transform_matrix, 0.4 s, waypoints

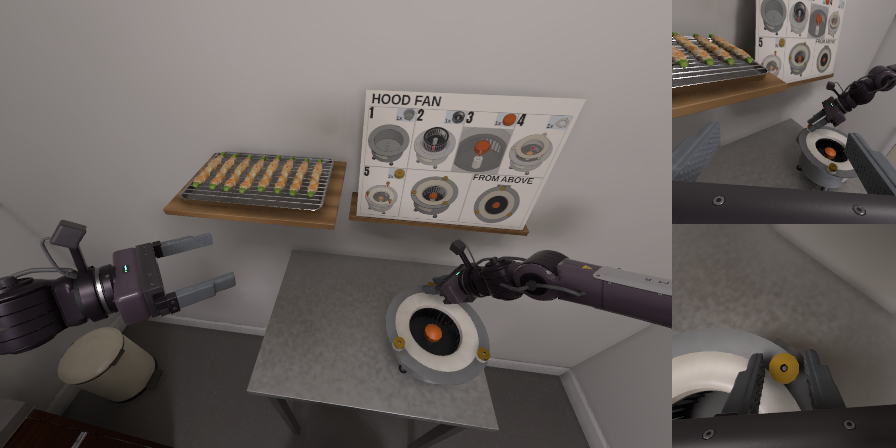R 531 -262 159, 45 35 -82, 62 -78 1, 34. L 393 194 447, 56 -80 -22, -79 -60 14, 110. Base. Head 0 44. Camera 136 0 774, 72 0 -70, 0 -100 0
right matrix: 0.635 0.625 0.454 0.531 0.516 -0.781 0.353 -0.262 0.575 0.010 -0.818 0.159; gripper: 0.034
left matrix: 0.247 -0.788 0.565 0.393 -0.094 -0.599 -0.795 0.194 0.965 0.143 -0.222 0.447; gripper: 0.110
base: 0.000 0.000 0.000
head: 0.005 0.768

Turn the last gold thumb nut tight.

right matrix: 0.332 0.914 0.233 0.531 0.751 -0.406 0.521 -0.263 0.571 0.002 -0.821 0.159
left matrix: 0.246 -0.788 0.565 0.393 -0.093 -0.599 -0.795 0.194 0.965 0.143 -0.221 0.447
